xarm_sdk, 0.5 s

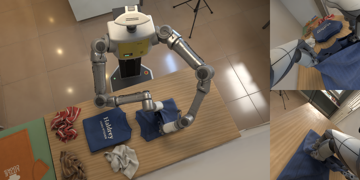R 523 93 941, 2 -13 -99, -13 98 -13, 0, tips 16 38 135, 25 53 135, 8 53 136, -11 51 132. L 696 116 942, 2 -13 -99, -14 98 -13, 0, tips 18 -45 135, 24 -60 135, 6 -58 136, -11 -54 131. Base. Camera 864 -143 2459, -32 7 -94, 20 98 0
right.set_servo_cartesian([523.0, 92.8, 941.5, -172.6, 0.2, -172.2])
right.set_gripper_position(0)
right.move_thumb(16.4, 37.8, 134.6)
right.move_index(24.7, 53.0, 135.3)
right.move_middle(7.5, 53.2, 136.1)
right.move_ring(-11.2, 50.9, 131.6)
left.set_servo_cartesian([696.1, 115.9, 941.7, -172.7, -0.1, -172.0])
left.set_gripper_position(0)
left.move_thumb(17.6, -45.3, 134.7)
left.move_index(24.3, -60.5, 135.2)
left.move_middle(6.3, -58.1, 135.8)
left.move_ring(-11.4, -53.7, 131.3)
base.move(0.0, 0.0, 0.0)

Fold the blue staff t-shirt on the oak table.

right.set_servo_cartesian([521.4, 73.3, 917.6, -168.1, 0.2, -172.2])
right.set_gripper_position(2)
right.move_thumb(18.4, 60.5, 126.3)
right.move_index(21.3, 39.6, 129.2)
right.move_middle(5.7, 45.8, 131.6)
right.move_ring(-11.3, 51.5, 131.5)
left.set_servo_cartesian([697.6, 97.1, 917.1, -168.2, 0.1, -172.1])
left.move_thumb(19.6, -68.2, 124.7)
left.move_index(22.7, -50.2, 130.3)
left.move_middle(5.6, -50.5, 131.7)
base.move(0.0, -0.2, 0.0)
